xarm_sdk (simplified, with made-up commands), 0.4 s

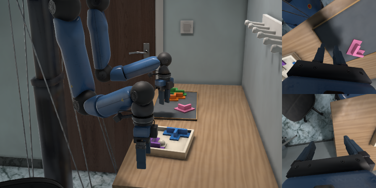R 399 -446 135, 0 0 -100, 0 100 0, 94. L 401 245 90, 0 -1 -100, 63 77 -1, 30. Base. Camera 560 -1437 682, -16 94 -31, 99 16 -2
right.set_servo_cartesian([398.8, -446.3, 134.6, -180.0, 0.1, 180.0])
right.set_gripper_position(850)
left.set_servo_cartesian([401.2, 245.4, 90.4, -179.6, 0.3, 140.8])
left.set_gripper_position(271)
base.move(0.0, 0.0, 0.0)

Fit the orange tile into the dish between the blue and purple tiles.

right.set_servo_cartesian([398.9, -446.3, 134.6, -179.9, 0.1, 180.0])
left.set_servo_cartesian([408.5, 346.4, 90.4, -180.2, 0.1, 157.2])
base.move(0.0, 0.1, 0.0)
